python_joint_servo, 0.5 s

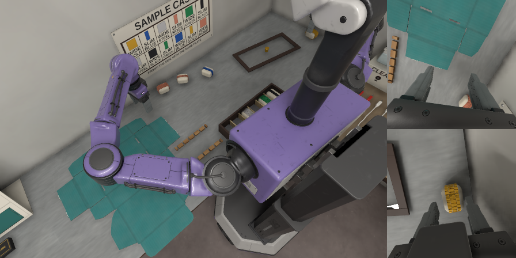R joints 121 70 33 45 -38 -88 -8, 453 -725 63, 4 -6 -100, 3 -100 6, 52. L joints 108 54 78 95 -43 -112 1, 530 271 153, 0 0 -100, 97 24 0, 66. Torso joints 656. Base. Camera -68 362 846, 46 -23 -86, -58 -81 -10
right.servo_j([2.104, 1.220, 0.569, 0.790, -0.665, -1.538, -0.143])
right.gripper.move(0.052)
left.servo_j([1.887, 0.945, 1.361, 1.665, -0.750, -1.955, 0.013])
left.gripper.move(0.066)
torso.move(0.656)
base.move(0.000, 0.000, 0.000)

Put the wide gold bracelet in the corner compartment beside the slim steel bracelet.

right.servo_j([1.999, 1.193, 0.581, 0.730, -0.605, -1.481, -0.190])
right.gripper.move(0.058)
left.servo_j([1.887, 0.944, 1.361, 1.665, -0.750, -1.955, 0.014])
